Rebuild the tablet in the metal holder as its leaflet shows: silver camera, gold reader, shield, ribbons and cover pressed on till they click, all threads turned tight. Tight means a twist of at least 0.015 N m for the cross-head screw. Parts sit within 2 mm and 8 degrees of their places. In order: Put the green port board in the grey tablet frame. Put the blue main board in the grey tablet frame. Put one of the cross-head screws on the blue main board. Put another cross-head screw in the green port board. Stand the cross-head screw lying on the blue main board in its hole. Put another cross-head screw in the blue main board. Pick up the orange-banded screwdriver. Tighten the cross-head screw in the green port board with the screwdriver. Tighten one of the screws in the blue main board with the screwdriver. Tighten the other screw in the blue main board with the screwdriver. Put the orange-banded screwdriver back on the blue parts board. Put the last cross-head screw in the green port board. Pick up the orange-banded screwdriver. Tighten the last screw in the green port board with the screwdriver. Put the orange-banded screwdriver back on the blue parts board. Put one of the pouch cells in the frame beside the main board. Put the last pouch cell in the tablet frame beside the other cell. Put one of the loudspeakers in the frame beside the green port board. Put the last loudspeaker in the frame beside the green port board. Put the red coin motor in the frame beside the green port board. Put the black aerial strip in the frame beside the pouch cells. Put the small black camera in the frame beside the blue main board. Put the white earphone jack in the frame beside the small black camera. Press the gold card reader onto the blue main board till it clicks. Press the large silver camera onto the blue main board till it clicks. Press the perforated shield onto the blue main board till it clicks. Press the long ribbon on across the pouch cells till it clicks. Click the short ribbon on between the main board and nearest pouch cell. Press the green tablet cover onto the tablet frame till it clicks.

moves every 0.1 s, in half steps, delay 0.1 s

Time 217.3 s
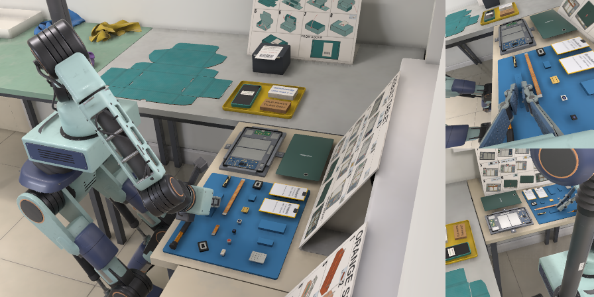C534 R479704490528567569593499463011e414593480

R500500500
R500498500500502500497
R499496497500500500497
R499494497500500500500
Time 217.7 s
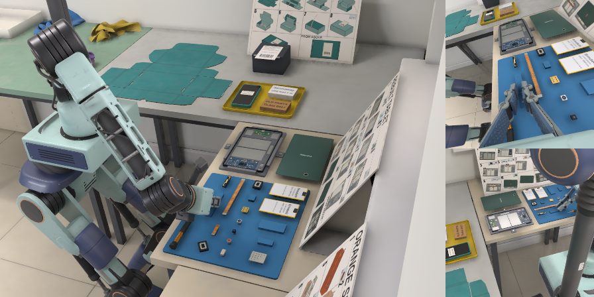C534 R479704490528567568593499462009e414593480

hold
R498498499
hold
R500500500
